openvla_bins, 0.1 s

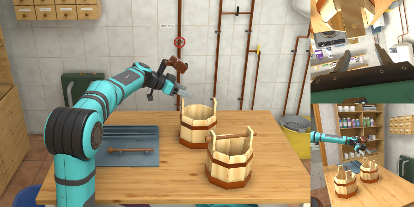R 132 -51 1392, 87 28 42, -27 -43 86, 65. Camera 829, -2 -89 -46

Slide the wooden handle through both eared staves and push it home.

125 129 127 129 140 128 151
